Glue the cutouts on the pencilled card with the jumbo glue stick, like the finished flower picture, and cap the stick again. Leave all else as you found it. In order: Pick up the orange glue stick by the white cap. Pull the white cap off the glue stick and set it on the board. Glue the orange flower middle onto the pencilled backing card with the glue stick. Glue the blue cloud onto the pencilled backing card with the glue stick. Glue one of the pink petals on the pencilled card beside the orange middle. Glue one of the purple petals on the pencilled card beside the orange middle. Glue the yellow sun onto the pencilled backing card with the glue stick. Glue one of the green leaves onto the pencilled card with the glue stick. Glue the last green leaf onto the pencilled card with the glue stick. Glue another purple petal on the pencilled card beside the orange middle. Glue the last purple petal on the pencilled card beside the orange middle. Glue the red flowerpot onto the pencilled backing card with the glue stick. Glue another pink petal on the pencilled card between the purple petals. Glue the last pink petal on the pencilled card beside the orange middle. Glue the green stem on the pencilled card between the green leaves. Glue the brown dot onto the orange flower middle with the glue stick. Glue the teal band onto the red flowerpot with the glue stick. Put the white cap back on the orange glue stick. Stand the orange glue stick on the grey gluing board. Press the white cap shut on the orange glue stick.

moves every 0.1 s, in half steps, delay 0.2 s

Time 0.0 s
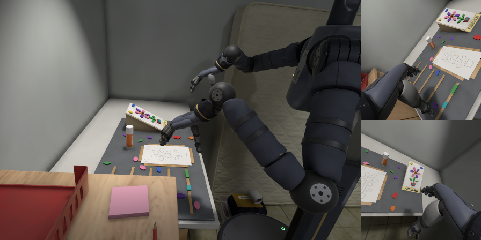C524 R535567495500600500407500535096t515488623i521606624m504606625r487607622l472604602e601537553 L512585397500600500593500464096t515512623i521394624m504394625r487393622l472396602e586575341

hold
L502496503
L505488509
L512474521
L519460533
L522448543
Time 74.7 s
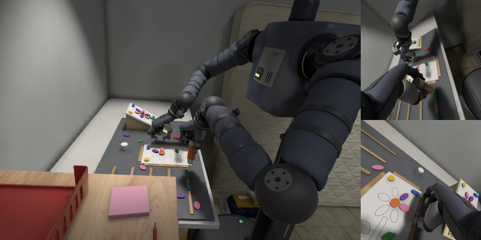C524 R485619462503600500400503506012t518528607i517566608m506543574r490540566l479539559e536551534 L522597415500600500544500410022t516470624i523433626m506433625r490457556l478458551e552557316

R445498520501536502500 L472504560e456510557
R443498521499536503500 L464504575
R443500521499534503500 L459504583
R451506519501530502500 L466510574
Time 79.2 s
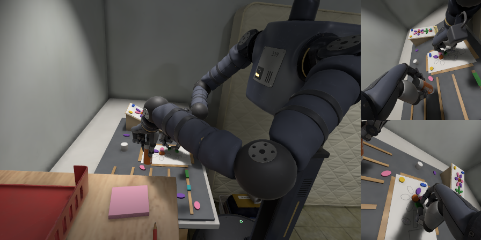C524 R503620444499600500408499538003t517533606i518558608m506544569r490541561l478539556e536568515 L483597401500600500544500410022t516470624i523433626m506433625r490457556l478458551e542546317

R507510496
R502504499
hold
hold
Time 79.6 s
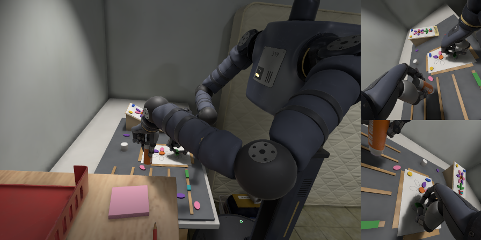C524 R509622440500600500407500536003t517533606i518558608m506544569r490541561l478539556e538572511 L483597401500600500544500410022t516470624i523433626m506433625r490457556l478458551e542546317

hold
R501506502497496495500e495492507
R502514503497496490500e495490512
R500520504498496492500
R499522503
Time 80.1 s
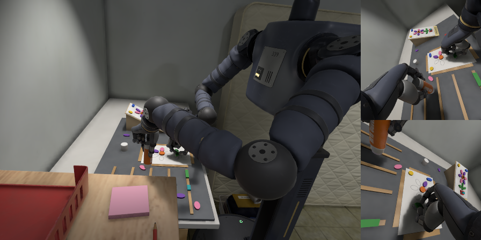C524 R510623440502600499406503535003t517533606i518558608m506544569r490541561l478539556e537571512 L483597401500600500544500410022t516470624i523433626m506433625r490457556l478458551e542546317

R500518500
R502512499 Li497515495
R502506499
Ri500498499
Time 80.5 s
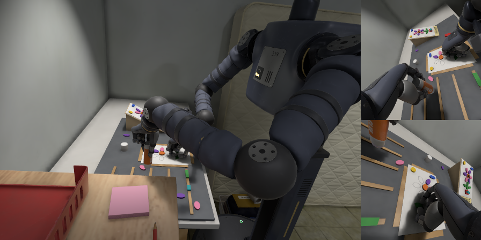C524 R510627440505600498406505533003t517533606i518558608m506544569r490541561l478539556e538571513 L483597401500600500544500410022t516470624i523433626m506433625r490457556l478458551e542546317

R500500500t500501500i500499500
Rt500499500i500501500
R500498500t500497500i500502500
R500494500t500499500i500501500
R500484500t500495500i499506500m500500502r500500501l500500501
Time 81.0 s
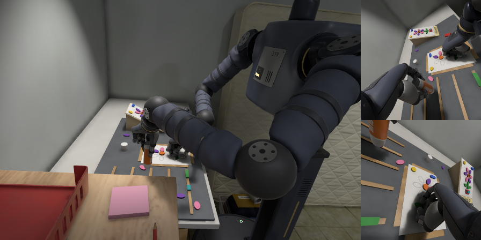C524 R510627440505600498406505533003t517533607i518558608m506544569r490541561l478539556e538571513 L483597401500600500544500410022t516470624i522433626m506433625r490457556l478458551e542546317

R498474501t499491500i498512500r500500502l500500502
R488466507501494502500m500500502
R474464515503488501500m500500503r500500502
R454476528508478502500t500499500i500502500m500500503r500500502l501500502
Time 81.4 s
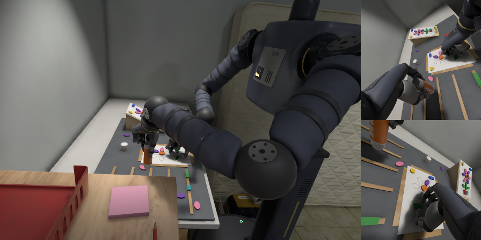C524 R510624440505600498406505533012t517527606i518564608m506544571r490541562l478539557e538570513 L483597401500600500544500410022t516470624i522433626m506433625r490457556l478458551e542546317

R436492538511470503500r500500502e473452542
R428498543511466503500e475446546
R428498543509466504500r500499501e483448544
R428498543510466506500
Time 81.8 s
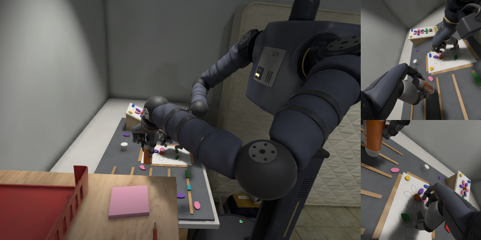C524 R500619446503600504402502518020t517523606i517571608m506544574r490541565l479539559e533563520 L484597401500600500544500410022t516470624i522433626m506433625r490457556l478458551e542546317

R429498545512466505500 L501498502t501475491i499514496
R429498545512466505500 L503500510
R428498543510464506500 L506500522
R428498543510464506500 L511502540
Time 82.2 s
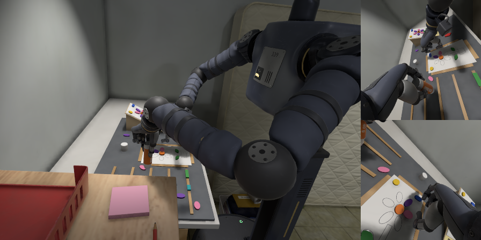C524 R482619457497599514401499489020t517523606i517571608m506544574r490540566l479539560e530550530 L484597402500600500544500410022t515470624i523433626m506433625r490457556l478458551e542547317

R429496545509466504500 L517502559
R429496545509466504500 L523504577
R429498545512466505500e487464510 L524504587
R431500544512466505500e481464504 L524504592
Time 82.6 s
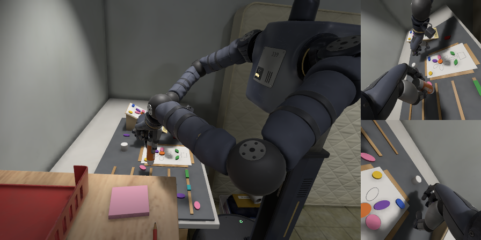C524 R465618467489597520407498462020t517523606i517571608m506544574r490540566l479539560e529542534 L486597412500600500544500410022t515470624i523433626m506433625r490457556l478458551e538550325

R431500544510466506500 L524504587
R436504538509470504500 L521510573
R449510531506474503500 L515516556
R470520517504484503500 L510520531
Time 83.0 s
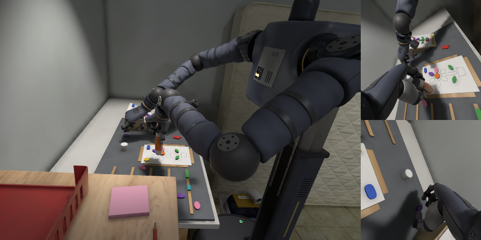C524 R451618476481595524419499442020t517523606i517571608m506544574r490540566l479539560e526537534 L491599429500600500544500410022t515470624i523433626m506433625r490457556l478458551e534553335

R491524505 L505520509
R502516499 L500512500
hold
hold
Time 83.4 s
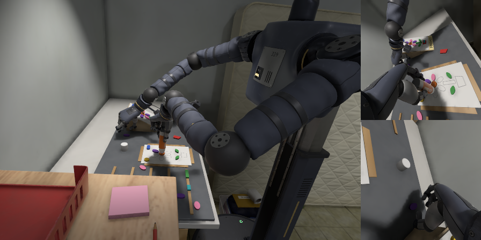C524 R443622481477594525427500432020t517523606i517571608m506544574r490540566l479539560e523536532 L493603437500600500544500410022t515470624i523433626m506433625r490457556l478458551e533556341

hold
hold
L501508497
L501516497
